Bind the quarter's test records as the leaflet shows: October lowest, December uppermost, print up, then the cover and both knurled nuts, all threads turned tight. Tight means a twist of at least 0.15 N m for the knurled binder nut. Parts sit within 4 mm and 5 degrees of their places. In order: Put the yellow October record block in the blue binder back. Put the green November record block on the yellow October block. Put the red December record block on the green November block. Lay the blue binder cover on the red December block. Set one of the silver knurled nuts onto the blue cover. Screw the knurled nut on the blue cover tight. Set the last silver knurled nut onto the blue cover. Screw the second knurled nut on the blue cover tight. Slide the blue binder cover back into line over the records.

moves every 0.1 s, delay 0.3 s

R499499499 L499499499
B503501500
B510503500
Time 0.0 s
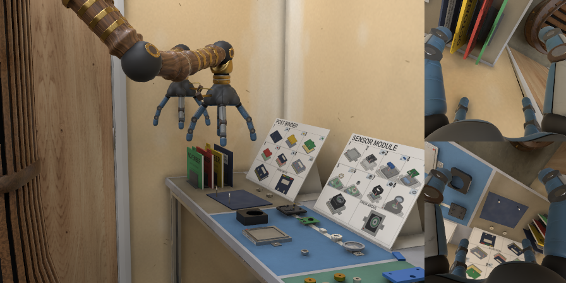C509 R504561690500600500497500600195t500390679i609500679m500609679r391500679e447497602 L464561792500600500503500400195t500610679i610500679m500390679r390500679e438496692

B520506500
B528509500
B534511500
B536511500
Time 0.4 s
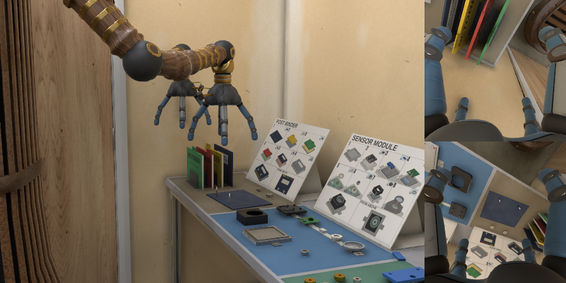C509 R506561691500600500497500600195t500390679i609500679m500609679r391500679e449497603 L466561793500600500503500400195t500610679i610500679m500390679r390500679e439496692

B536511500
B532510500
B525508499
B516505500
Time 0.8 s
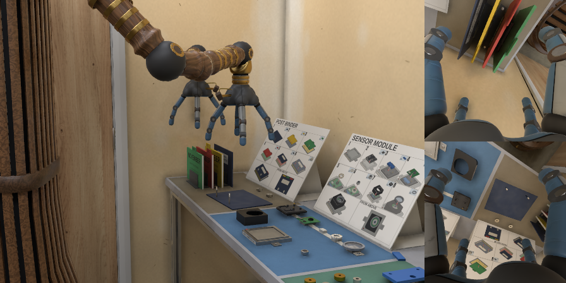C509 R520562695500600500497500600195t500390679i609500679m500609679r391500679e463497608 L480562798500600500503500400195t500610679i610500679m500390679r390500679e453496697

hold
hold
hold
hold
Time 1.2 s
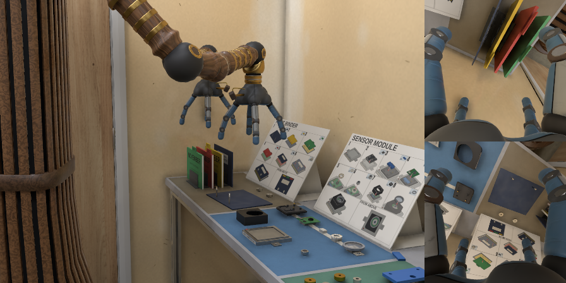C509 R531562699500600500497500600195t500390679i609500679m500609679r391500679e474497611 L492561802499600500503500400195t500610679i610500679m500390679r390500679e464496701

hold
hold
hold
hold
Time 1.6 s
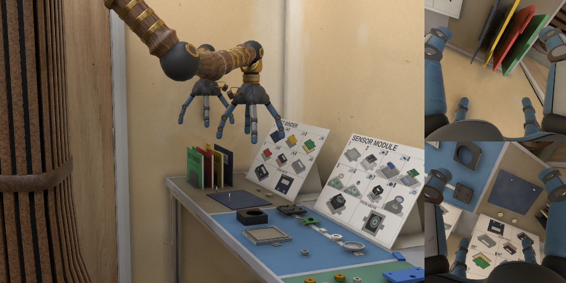C509 R530561699500600500497500600195t500390679i609500679m500609679r391500679e474497611 L490561801500600500503500400195t500610679i610500679m500390679r390500679e464496701

hold
hold
hold
R499505499e502503502 L499504499e501504501
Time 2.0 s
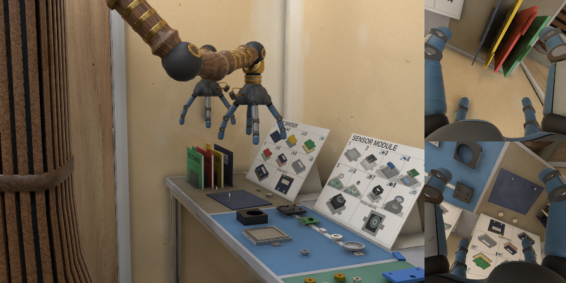C509 R531561700500600500497500600195t500390679i609500679m500609679r391500679e474497612 L491561802500600500503500400195t500610679i610500679m500390679r390500679e464496701

R500513499e502512502 L500513499e501513501
R500520499e502519502 L500521499e501520501
R499523499e502521501 L499523499e501522501
R499522499e501520501 L499521499e501521501
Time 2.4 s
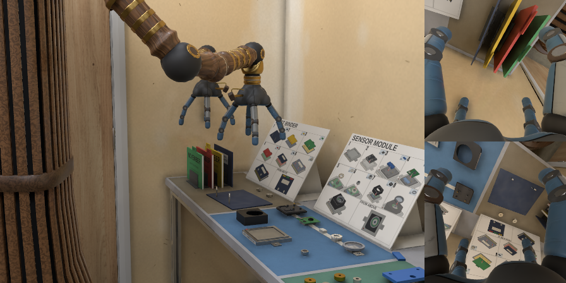C509 R531563699500600500497500600195t500390679i609500679m500609679r391500679e474498612 L491563801500600500503500400195t500610679i610500679m500390679r390500679e464496701

R498517499e502519501 L498516499e502519501
R498509499e503512501 L498509499e502513501
hold
hold
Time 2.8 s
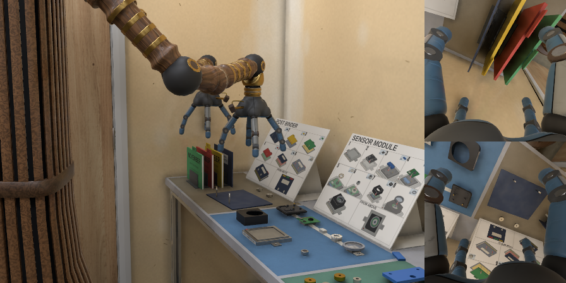C509 R531573699500600500497500600195t500390679i609500679m500609679r391500679e474507612 L491573801500600500503500400195t500610679i610500679m500390679r390500679e464506701

hold
hold
Lt500499500i499500500m500501500r501500500
L500499499500497500500t500494500i494500500m500506500r506500500
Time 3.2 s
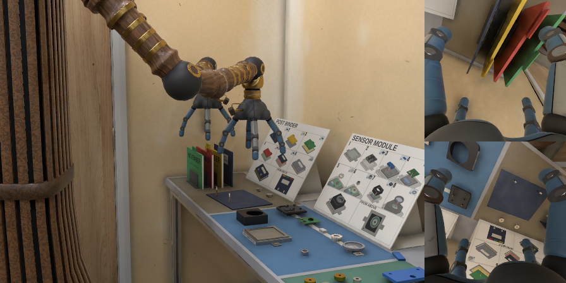C509 R531574699500600500497500600195t500390679i609500679m500609679r391500679e474510611 L491574801500600500503500400195t500610679i610500679m500390679r390500679e464509701

L500499498500494500500t500488500i488500500m500512500r512500500
L500500497500489500500t500489500i488500500m500512500r512500500
L500500497500483500500t500491500i489500500m500511500r511500500
L500500496500479500500t500494500i489500500m500511500r511500500
L501500496501477500500t500495500i489500500m500511500r511500500
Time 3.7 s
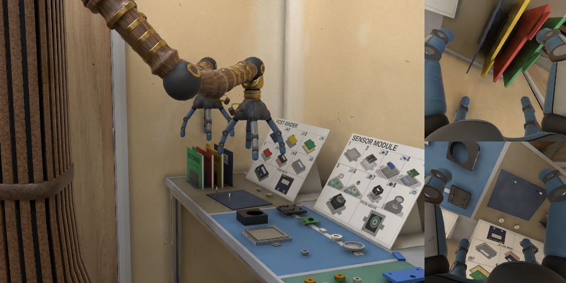C509 R531574699500600500497500600195t500390679i609500679m500609679r391500679e474510612 L491574801500600500506500400191t500606679i606500679m500394679r394500679e465508701

R498501501500502500500 L501501495501476500500t500495500i489500500m500511500r511500500
R497503503500506500500 L502500495500475500500t500493500i489500500m500511500r511500500
R495507507500511500500 L501500495500475500500t500492500i489500500m500511500r511500500
R494511511500516500500 L501500496500476500500t500491500i489500500m500511500r511500500
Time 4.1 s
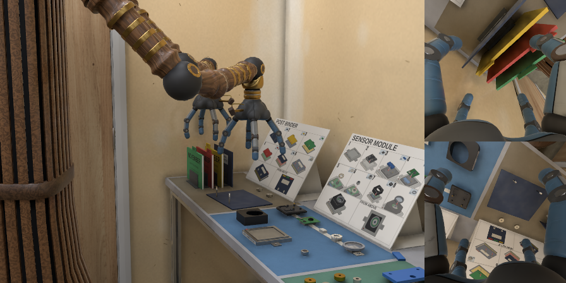C509 R531575699500600500497500600195t500390679i609500679m500609679r391500679e474510612 L492575800500600500537500407161t500593679i589500679m500411679r411500679e470503698

R492514514500521499500 L501501496500476500500t500491500i488500500m500512500r512500500
R492516516500524499500 L502501496500475500500t500491500i488500500m500512500r512500500
R492517517501525499500 L501500496501475501500t500491500i488500500m500512500r512500500
R492517516500525499500 L501500496501476501500t500491500i488500500m500512500r512500500
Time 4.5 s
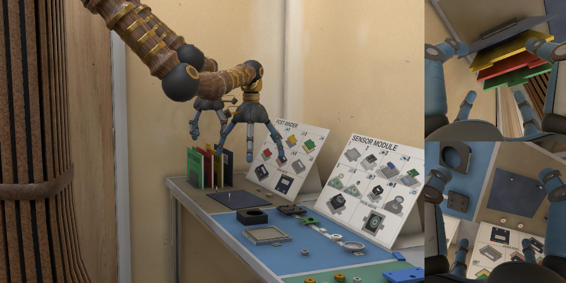C509 R529578702499600500513500599195t500390679i609500679m500609679r391500679e473512615 L493576798500600500569500428139t500583679i575500679m500425679r425500679e476495696

R491517516500525499500 L502500495500476500500t500490500i488500500m500512500r512500500
R491517517501525499500 L501500495500476500500t500488500i488500500m500512500r512500500
R491517518501525499500 L501500495500476500500t500488500i487500500m500513500r513500500e512481500
R492516518501525499500 L501500495500476500500t500488500i487500500m500513500r513500500
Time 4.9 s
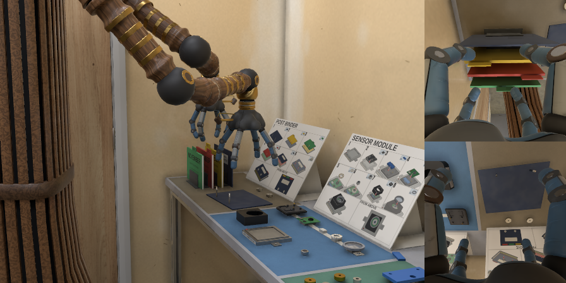C509 R527585710500600499549501587195t500390679i609500679m500609679r391500679e469515623 L494576797500600500591500459113t500572679i561500679m500439679r439500679e481488695

R492515517500522500500 L502501496501475500500t500487500i487500500m500513500r513500500
R493513515500519500500 L501501495501475500500t500487500i487500500m500513500r513500500
R495508511501514499500 L501500494500476500500t500487500i487500500m500513500r513500500
R496505507501508499500 L501500495500476500500t500487499i487500499m500513499r513500499
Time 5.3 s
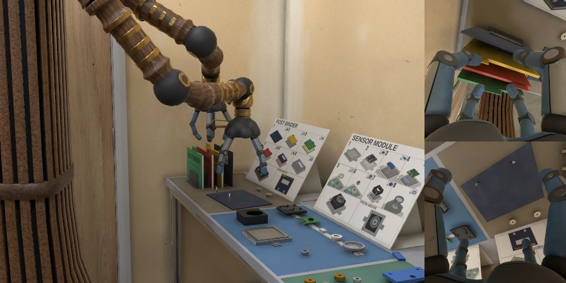C509 R523593718500600500578500562195t500390679i609500679m500609679r391500679e465516631 L495577795500600499600500495084t500557679i546500679m500454679r454500679e486480695

R497502502501504499500 L502500495500476500500t500487499i493500499m500507499r507500499
L502500495500475501500t500487500i495500500m500505500r505500500
L501500495500475501500t500495500i499500500m500501500r501500500
R499499499500499500500 L501500495500476500500t500496498i488500496m500512496r512500496
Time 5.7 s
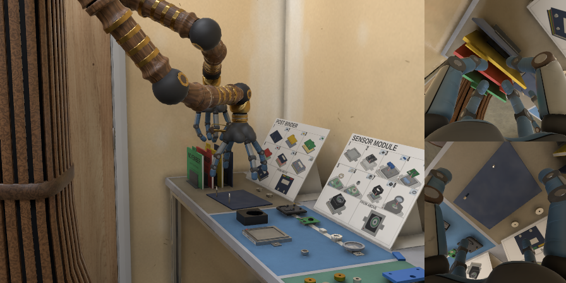C509 R521598724500600500590500543195t500390679i609500679m500609679r391500679e464515637 L496578794500600500595500532052t500540679i531500679m500469679r469500679e489474695

L501500496501476500500t500498500i499500500m500501500r501500500
L502500496500476500500t500495498i494500497m500506497r506500497
L501500496500478500500t500488495i486500492m500514492r514500492
L500500496500481500500t500500501i503500501m500497501r497500501
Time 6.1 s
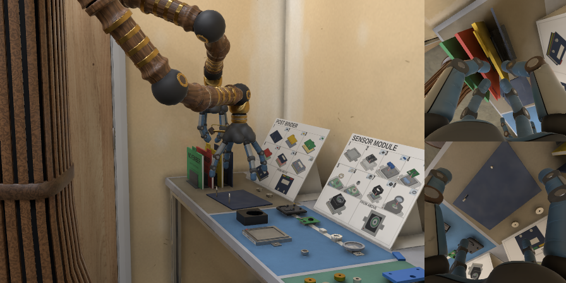C509 R521598724500600500591500542195t500390679i609500679m500609679r391500679e464516637 L497578792500600499576500565035t500530678i525500678m500475678r475500678e493467696

L500500496500487500500t500501501i501500501m500499501r499500501
L500499498501492500500t500497499i496500498m500504498r504500498
Lt500501502i506500503m500494503r494500503
L499499498500499500500t500502502
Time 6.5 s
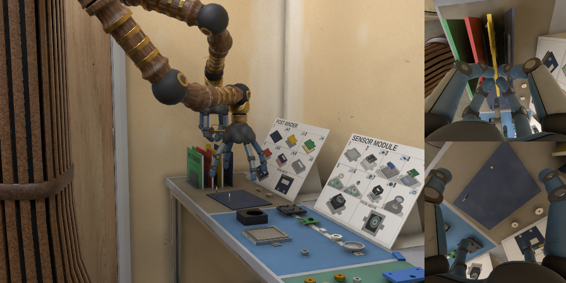C509 R521598724500600500590500543195t500390679i609500679m500609679r391500679e464516637 L498579791500600499550501587016t500521675i515500673m500485673r485500673e495462698

hold
hold
hold
hold
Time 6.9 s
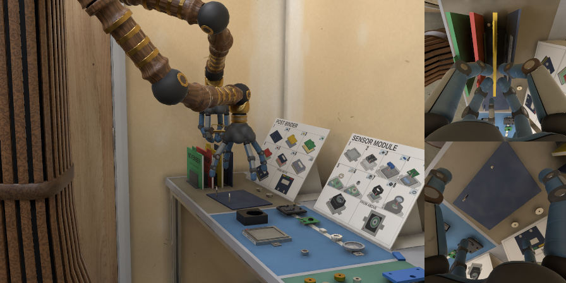C509 R521598724500600500590500543195t500390679i609500679m500609679r391500679e464516637 L498579791500600500543500590026t500524678i522500677m500478677r478500677e496461698

L498498499
R498498498e505496499 L498498498
Re505497499 L498498498
hold
hold
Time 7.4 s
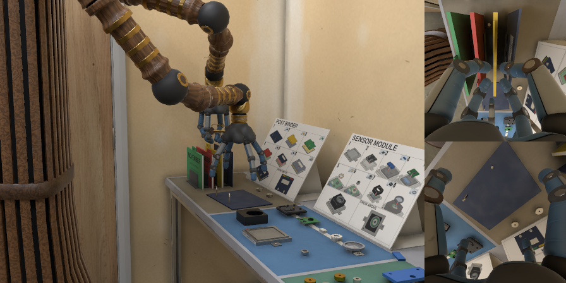C509 R521598724500600500590500543195t500390679i609500679m500609679r391500679e464516637 L498579791500600500543500590031t500525679i525500679m500475679r475500679e496461698

hold
Ri512500494m500494501r488500494
Rm500485505 L499499499
Ri512500494m500485504r488500494
Ri511500494m500485504r489500494
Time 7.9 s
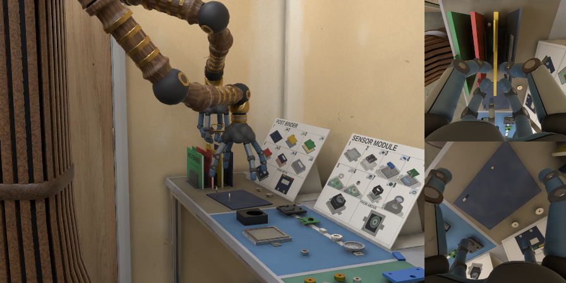C509 R521598724500600500590500543195t500390679i610500679m500609679r390500679e464515636 L498579790500600500543500590031t500525679i525500679m500475679r475500679e496461697

Ri510500494m500484503r490500494
Ri508500495m500484502r492500495
Rm500484502
Rm500484501
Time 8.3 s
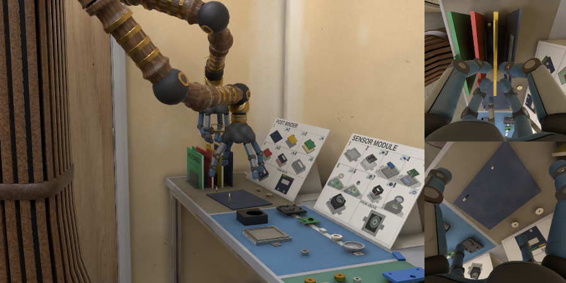C509 R521598724500600500590500543182t500390679i625500671m500592684r375500671e464515636 L498579790500600500543500590031t500525679i525500679m500475679r475500679e496461697

Rm500484500
Rm500484500
Rm500485499
Rm500485498
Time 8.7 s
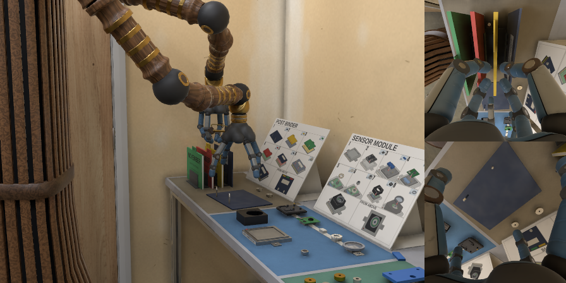C509 R521598724500600500590500543165t500390679i631500668m500575686r369500668e464515636 L498579790500600500543500590031t500525679i525500679m500475679r475500679e496461697

Rm500485498
Rm500485497 L499501499
Rm500485497 L499503498500501500500
Rm500485496 L499507498
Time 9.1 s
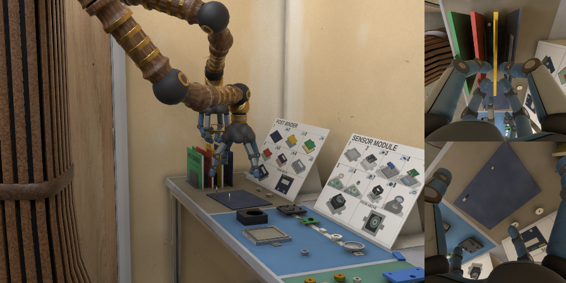C509 R521598724500600500590500543143t500390679i631500667m500553685r369500667e464515636 L498579790500600500543500590031t500525679i525500679m500475679r475500679e496461697

Rm500486495 L499511498
Rm500486495 L498515498
Rm500486494 L498517498
Rm500487494 L499516499
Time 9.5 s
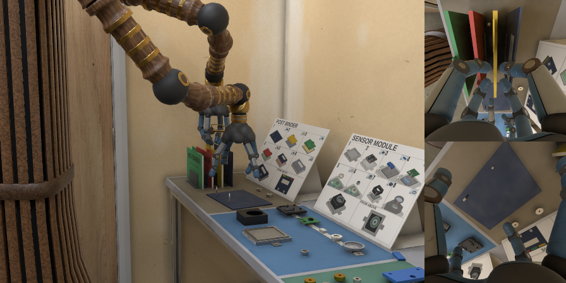C509 R521598724500600500590500543126t500390679i631500667m500535681r369500667e464515636 L498581790500600500544500590031t500525679i525500679m500475679r475500679e495462698

Rm500487493 L499513499
Rm500487493 L499509499
Rm500488492 L498506499
Rm500488492
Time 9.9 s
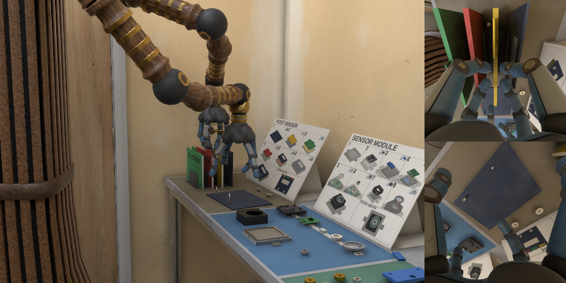C509 R521598724500600500590500543109t500390679i631500667m500519674r369500667e464516636 L498589790500600500544501590031t500525679i525500679m500475679r475500679e494466699

Rm500489491
Rm500489491
Rm500489490
Rm500490490 Lt500497500i497500500m500503500r503500500
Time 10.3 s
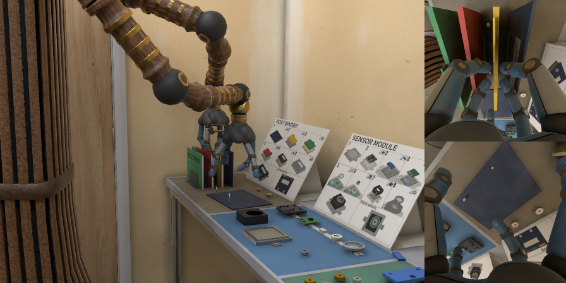C509 R521598724500600500590500543094t500390679i631500667m500504664r369500667e464516636 L498591790500600500544500590031t500525679i525500679m500475679r475500679e494468700

Rm500490490 Lt500495500i495500500m500505500r505500500
Rm500491489 Lt500495500i494500500m500505500r505500500
Rm500492489 Lt500495500i494500500m500506500r506500500
Rm500492489 Lt500495500i494500500m500506500r506500500
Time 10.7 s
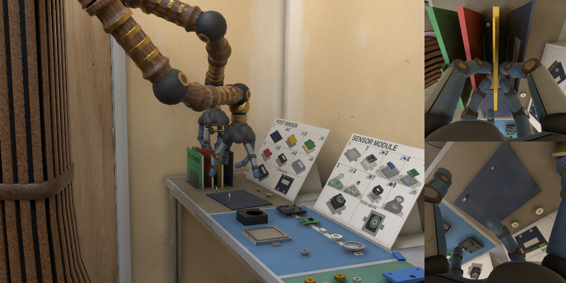C509 R521598724500600500590500543081t500390679i631500667m500491652r369500667e464516636 L498591790500600500544500590028t500524679i524500679m500476679r476500679e494468700

Rm500493489 Lt500495500i494500500m500506500r506500500
Rm500493488 Lt500499500i496500499m500506499r506500499
Rm500494488 Lt500496498i492500496m500508496r507500496
Rm500495489 Lt500488493i482501489m499518489r517499489
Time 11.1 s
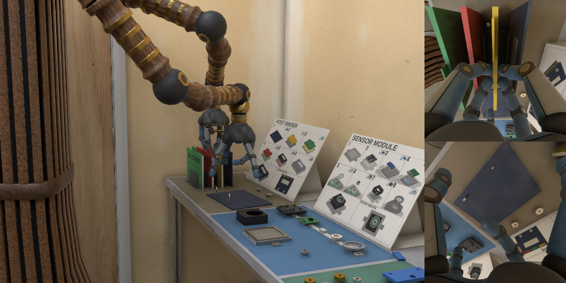C509 R521598724500600500590500543071t500390679i631500667m500481639r369500667e464515636 L498591790500600500544500590016t500518679i518500680m500482680r482500680e494468700

Rm500497491 Lt500481488i473501482m499526482r526499482
Rm500499493 Lt500481487i473503481m498526481r526497482
Rm500500494 Lt500482489m497525483r523496485
Rm500500495 Lt500483489m496525483r522495485
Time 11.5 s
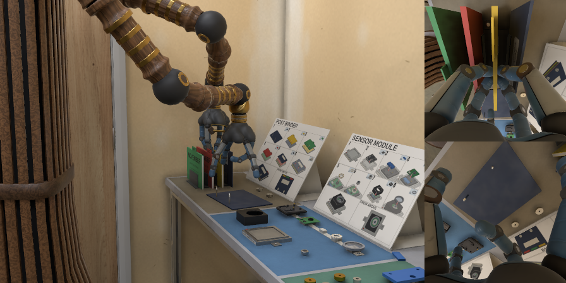C509 R521598724500600500590500543065t500390679i631500667m500475627r369500667e464516636 L498591790500600500544500590011t500516679i515498679m502485679r485502678e494468700

Rm500500495 Li475505483r521494486
Rm500501495 Li475506483
hold
R498498499 L499498499
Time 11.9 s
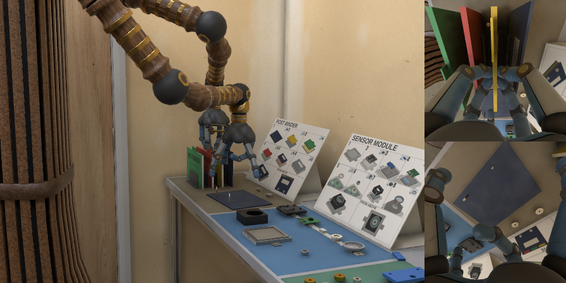C509 R521598724500600500590500543064t500390679i631500667m500474619r369500667e464516636 L498591790500600500544500590008t500514677i513498677m502487677r488503676e494468700

R495495501501500498500 L499496499
R491490503502501496500 L499492499i475507483m495524484r521492486
R484482506503501492500 L499483499
R477474510504501489500 L498473499t501483489i475508482m494524483
R470468515505501486500 L498462498e506477494
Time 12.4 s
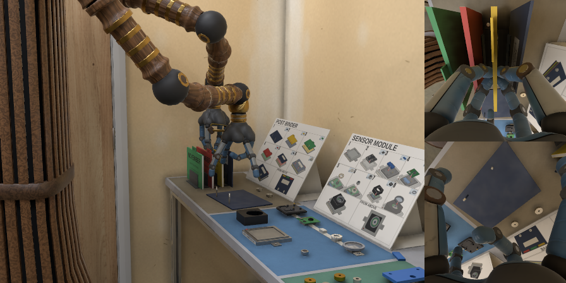C509 R520597724501600501590499543065t500390679i631500667m500474614r369500667e464516635 L498591790500600500544500590008t500514677i513498678m502487677r488503676e494468700

R466464518506501483500 L499453499e507471493
R464463521507502482500 L499447499t501483489i475510483r521491487e507468493
R465464523507502481500 L499445499e506467492
R465465525507502481500 L499448496499501502500t501483489r521490486e504469491
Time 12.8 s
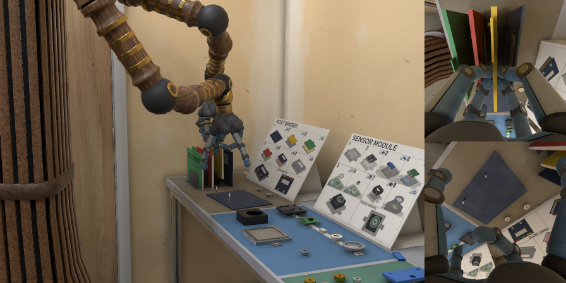C509 R512587729516598507590482541064t500390679i631500667m500474614r369500667e455523630 L498580790500600500544500590008t500514677i513498677m502487677r488503676e495462697

R465466526508502481500 L498452493498500505500e503470492
R465467527508502480500 L497459486497500510500t501482489i475511483m493524484r521489486
R465468529508502479500 L496466479495500514500
R466469530508501478500 L495474473494500518500
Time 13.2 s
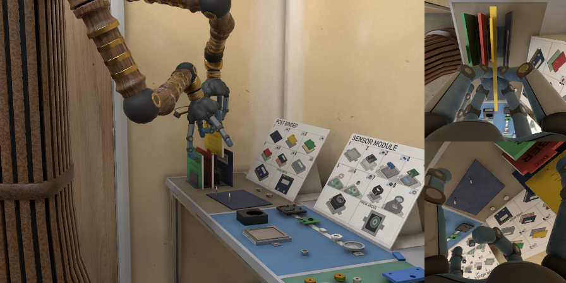C509 R498571739542589516582455535065t500390679i631500667m500474614r369500667e443529629 L498558789500600500545500589008t500514677i513498677m502487677r488503677e497448693

R468471530508501478500e498496517 L494480470493499520500t501482488i475512482m493524483r521488486
R472476527508502480500e502494518 L494485471493499520500
R477480523507501483500e503495518 L494487476494500517500t501482488i475513482r521487486
R483487516505500488500e502497513 L495491483496500513500
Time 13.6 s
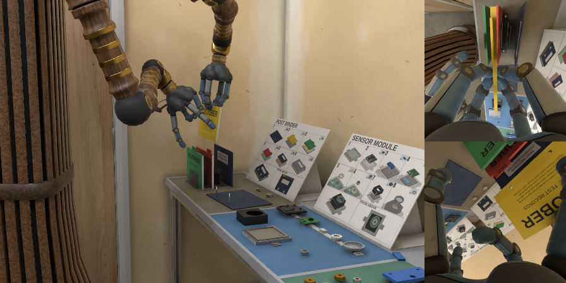C509 R486558750564574523569432527064t500390679i631500667m500474614r369500667e436531634 L496544783485599495543511589008t500514677i513498677m502487677r488503677e497439688

R490491509503500492500 L497494488497500508500t501482488i475514482m492525483
R495495503502500496500 L498496493498500504500t501483489r520487486
R497498500 Lt501483489i475515482r520486486
Lt501482488
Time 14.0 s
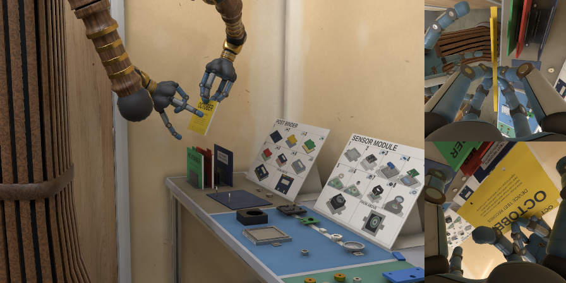C509 R476548762581552528549414517065t500390679i631500667m500474614r369500667e437529642 L493537772461591486538530588008t500514677i513498677m502487677r488502677e496438686

Lt501482488
Lt502482488i475516481m491524483r520485486
Lt502482488
R500500499 Lt502482488
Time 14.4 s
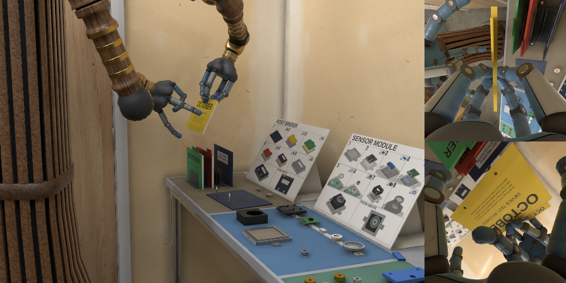C509 R474546763583547529544412515065t500390679i631500667m500474614r369500667e437528643 L493536770456588484536533587008t500514677i513498677m502487677r488502677e496438686

R502500499500500499500 Lt502482488r520484486
R505502501 Lt502482488
R508503502500499498500 Lt502482488m490525483
R511504504 Lt502482488
R513506504 Lt502482488
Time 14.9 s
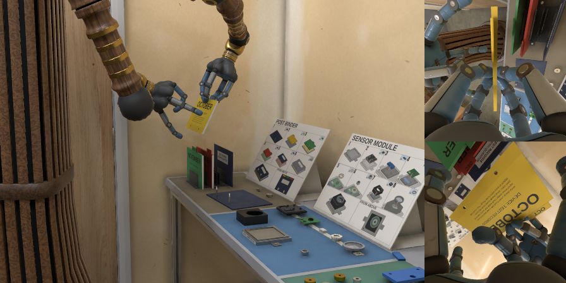C509 R475546764584546529544411515065t500390679i631500667m500474614r369500667e437528642 L493536770456588484536533587008t500514677i514498677m502486677r488502677e496438686

R513506504500500499500 Lt502482488
R511505503 Lt502482488
R508504502 Lt502482488
R505502501 Lt502482488m489525483
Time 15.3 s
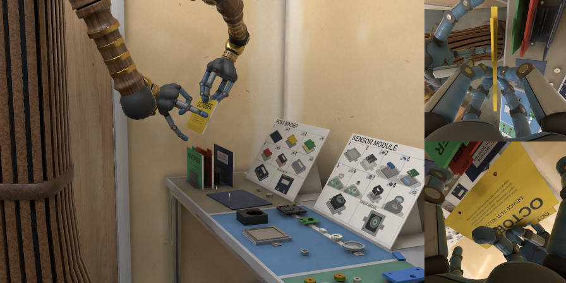C509 R480549766584545530542411516065t500390679i631500667m500474614r369500667e439528643 L493536770456588484536533587008t500514677i514498677m502487677r488502677e496438686

R502501500 Lt502482488
Lt502482488
Lt502482488i475516482
Lt502482488
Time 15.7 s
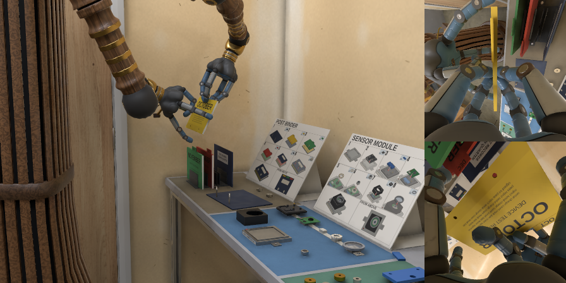C509 R485551767585544529542410516065t500390679i631500667m500474614r369500667e440527644 L493536770456588484536533587008t500514677i513498677m502486677r488502677e496438686

Lt502482488
Ri488500507r512500507 Lt502482488
Ri486500508r514500508 Lt502482488m488525483
Ri486500507r514500507 Lt502482488
Ri488500505r512500505 Lt502482488
Ri488500505r510500504 Lt502482488m488525482
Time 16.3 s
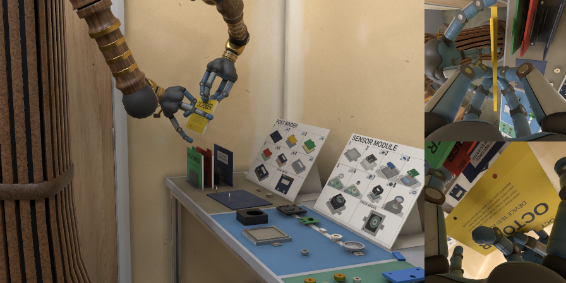C509 R485551767585544530542410516065t500390679i629500669m500474614r371500669e440527644 L493536770456588484536533587008t500514677i513498677m502486677r488502677e496438686

Ri485500506r512500505 Lt503482488
Rr515500506 Lt503482488
Rr515500505 Lt503482488
Lt503482488
Lt503482488
